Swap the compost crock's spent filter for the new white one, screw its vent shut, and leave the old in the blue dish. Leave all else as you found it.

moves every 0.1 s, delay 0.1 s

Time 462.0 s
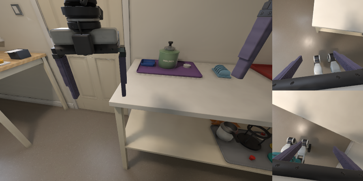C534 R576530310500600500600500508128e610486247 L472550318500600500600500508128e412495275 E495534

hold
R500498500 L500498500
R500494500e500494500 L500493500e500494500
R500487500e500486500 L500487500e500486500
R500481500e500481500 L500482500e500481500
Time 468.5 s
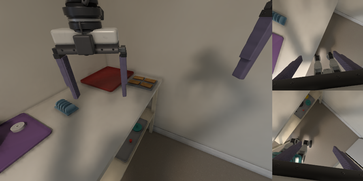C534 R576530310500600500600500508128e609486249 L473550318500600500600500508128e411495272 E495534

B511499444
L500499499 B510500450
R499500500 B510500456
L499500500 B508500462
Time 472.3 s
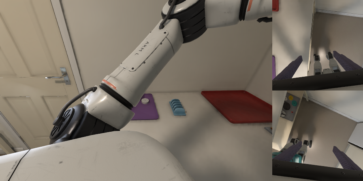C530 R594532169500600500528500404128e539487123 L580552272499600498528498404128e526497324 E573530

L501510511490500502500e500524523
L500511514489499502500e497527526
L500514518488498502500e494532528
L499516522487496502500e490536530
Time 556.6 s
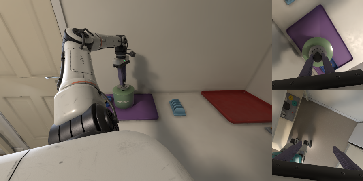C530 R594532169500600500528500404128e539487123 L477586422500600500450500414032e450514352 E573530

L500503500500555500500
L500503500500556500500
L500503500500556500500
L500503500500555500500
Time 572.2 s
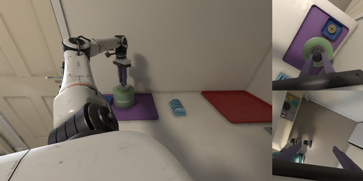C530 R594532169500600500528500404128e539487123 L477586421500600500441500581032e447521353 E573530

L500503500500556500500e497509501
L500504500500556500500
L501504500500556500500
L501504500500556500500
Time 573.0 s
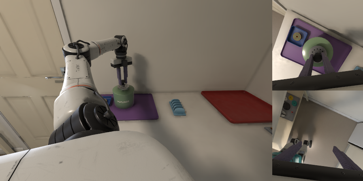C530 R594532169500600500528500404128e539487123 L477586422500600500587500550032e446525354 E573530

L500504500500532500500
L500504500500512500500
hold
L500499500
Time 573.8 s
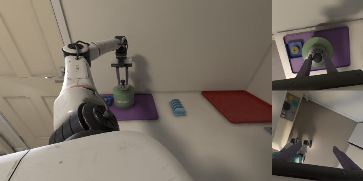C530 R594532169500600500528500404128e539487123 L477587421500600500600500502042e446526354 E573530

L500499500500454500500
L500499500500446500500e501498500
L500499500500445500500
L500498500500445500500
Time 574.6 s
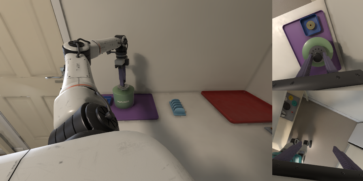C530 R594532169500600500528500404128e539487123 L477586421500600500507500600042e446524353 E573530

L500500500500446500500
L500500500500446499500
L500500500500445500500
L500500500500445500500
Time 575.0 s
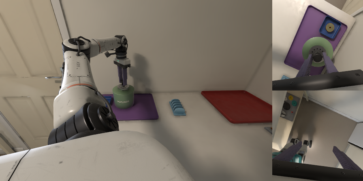C530 R594532169500600500528500404128e539487123 L477586421500600500432500573042e447522353 E573530

L500500500500446500500e500498499
L500500500500446500500
L500500500500446500500
L500500500500445500500
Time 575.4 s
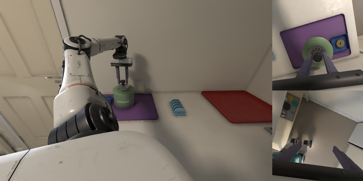C530 R594532169500600500528500404128e539487123 L477586421500600500400500499042e447520353 E573530

L500500500500445500500
L500500500500446500500
L500500500500446500500
L500500500500446500500e502496499
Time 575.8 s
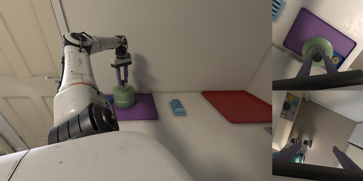C530 R594532169500600500528500404128e539487123 L477586421500600500441500420042e449516352 E573530

L500500500500449501500
L500500500500468500500
L500500500500489500500
hold
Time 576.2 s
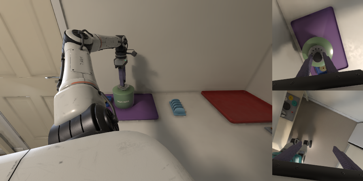C530 R594532169500600500528500404128e539487123 L477586421500600500486500401042e449515352 E573530

L500500500500500500482
hold
hold
hold
hold
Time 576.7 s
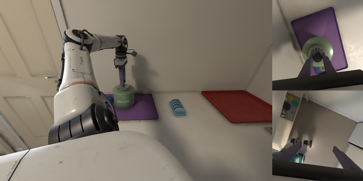C530 R594532169500600500528500404128e539487123 L477586421500600500486500401033e449515352 E573530

hold
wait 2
L500500500500522500500
L500501500500544500500
L500502500500552500500
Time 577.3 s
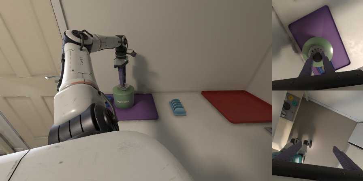C530 R594532169500600500528500404128e539487123 L477586421500600500464500407032e449515352 E573530

L500502500500552500500
L500503500500552500500
L500503500500552500500
L500503500500552500500
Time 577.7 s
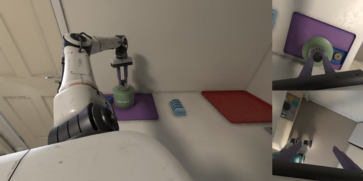C530 R594532169500600500528500404128e539487123 L477586421500600500408500460032e448518352 E573530

L500503500500552500500
L500503500500552500500
L500503500500552500500
L500503500500552500500e497508502
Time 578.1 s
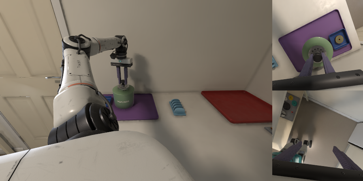C530 R594532169500600500528500404128e539487123 L477586421500600500407500536032e447520353 E573530

L500503500500552500500
L500503500500552500500
L500503500499552500500
L500503500500552501500
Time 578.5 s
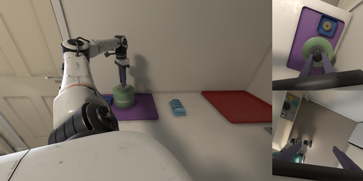C530 R594532169500600500528500404128e539487123 L477586421500600500460500591032e446522353 E573530

L500504500500552501500
L500504500500552500500
L500505500500552500500
L500505500500552501500
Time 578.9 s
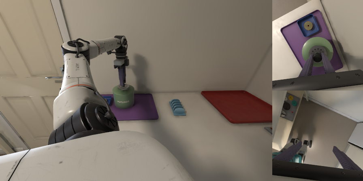C530 R594532169500600500528500404128e539487123 L477586422501600500536500593032e446523353 E573530

L500505500500549501500
L500505501499531500500
L500505501499511500500
hold
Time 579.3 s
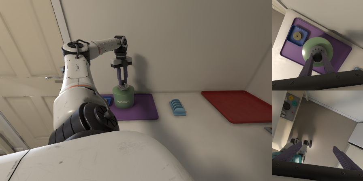C530 R594532169500600500528500404128e539487123 L477586422500600500580500560032e446524354 E573530

hold
L500503500500501501518
L501502500
hold
L500500500
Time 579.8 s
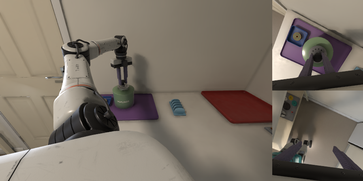C530 R594532169500600500528500404128e539487123 L477586422500600500580500560032e446524353 E573530

L500494500
L500485500e502501501
L500477499
L500472498500500500520
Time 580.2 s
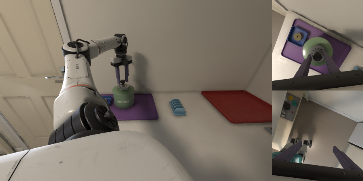C530 R594532169500600500528500404128e539487123 L477583421500600500580500559050e446524353 E573530

L500467490
L501465480
L501473475e486477485
L500485475
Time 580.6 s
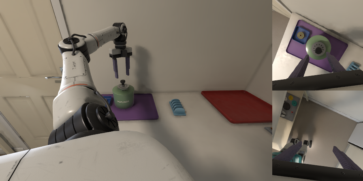C530 R594532169500600500528500404128e539487123 L477570417500600501581500559070e445520351 E573530

L500495484
hold
hold
hold
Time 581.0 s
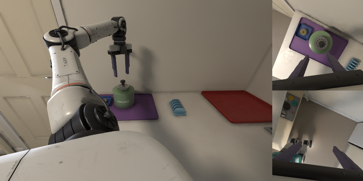C530 R594532169500600500528500404128e539487123 L477566410500600501580500559070e440515347 E573530

hold
hold
hold
hold
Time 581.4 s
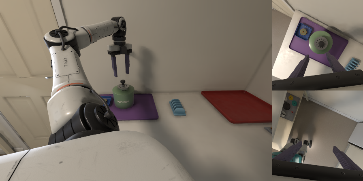C530 R594532169500600500528500404128e539487123 L477566410500600500580500559070e440515347 E573530

hold
hold
hold
hold
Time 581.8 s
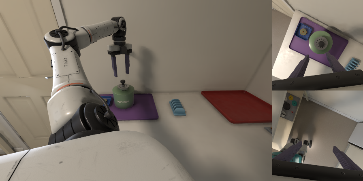C530 R594532169500600500528500404128e539487123 L477566410500600500580500559070e440515347 E573530

done
